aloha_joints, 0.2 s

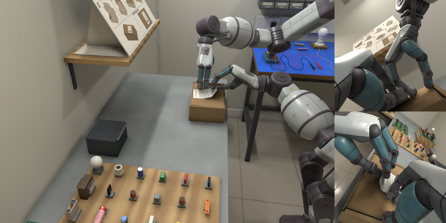R joints 48 35 -33 104 73 -83 -44, 618 -116 892, 0 0 -100, 11 99 0, 26, tips 21 35 153, 30 81 154, 6 81 154. L joints 19 16 -53 118 -72 -60 74, 569 -54 914, 82 2 -57, -57 -5 -82, 0, tips 21 -47 152, 30 -65 154, 5 -64 154. Torso joints 514. Base. Camera 580 1011 1467, 16 -82 -55, -98 -18 -1
[0.340, 0.280, -0.921, 2.065, -1.254, -1.048, 1.298, 0.00, 0.021, -0.047, 0.152, 0.030, -0.065, 0.154, 0.005, -0.064, 0.154, 0.845, 0.609, -0.570, 1.822, 1.277, -1.447, -0.763, 0.22, 0.021, 0.035, 0.153, 0.030, 0.081, 0.154, 0.006, 0.081, 0.154, 0.514, 0.000, 0.000, 0.000]

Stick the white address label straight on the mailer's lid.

[0.349, 0.275, -0.913, 2.074, -1.235, -1.047, 1.277, 0.00, 0.022, -0.053, 0.150, 0.030, -0.062, 0.152, 0.006, -0.060, 0.152, 0.846, 0.608, -0.572, 1.818, 1.275, -1.449, -0.762, 0.23, 0.021, 0.035, 0.153, 0.030, 0.081, 0.154, 0.006, 0.083, 0.156, 0.514, 0.000, 0.000, 0.000]
